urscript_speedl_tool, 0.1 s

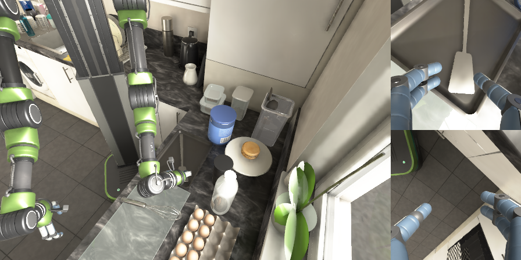R -504 839 244, 0 100 0, 30 0 -95, 72, tips 0 -45 146, 12 44 147, -12 44 147. L -49 818 460, 5 78 62, 99 -13 8, 48, tips 0 35 146, 12 -29 147, -12 -30 147. Camera 873, 3 75 67, 100 -4 0

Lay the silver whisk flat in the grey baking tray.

speedl(in_tool([0.000, 0.000, 0.000, 0.00, 0.00, 0.00]), a=5) # right
rq_move(131) # right
set_thumb([0.000, 0.121, -0.010]) # right
set_index([0.000, -0.100, -0.010]) # right
set_middle([0.000, -0.100, -0.010]) # right
speedl(in_tool([0.126, 0.007, -0.086, 0.21, -0.24, -0.09]), a=5) # left
rq_move(113) # left
set_thumb([0.000, 0.000, 0.000]) # left
set_index([0.000, 0.000, 0.000]) # left
set_middle([0.000, 0.000, 0.000]) # left
